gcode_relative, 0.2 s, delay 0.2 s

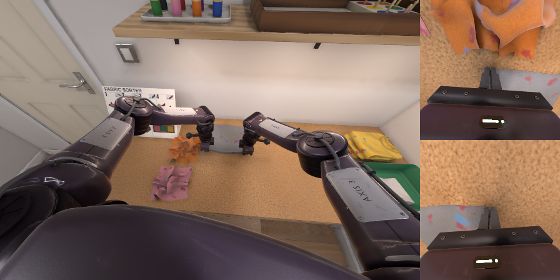R 590 -66 13, 4 1 -100, -98 -18 -4, 2. L 555 157 13, 3 0 -100, 98 18 3, 2. Base. Camera 128 20 730, 57 15 -81, 26 -97 0

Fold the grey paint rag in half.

T1 G91 G1 X-1.7 Y-0.8 Z4.0 A0.0 B0.0 C0.0 S0.0
T2 G91 G1 X-2.2 Y-0.6 Z4.0 A0.0 B0.0 C0.0 S0.0
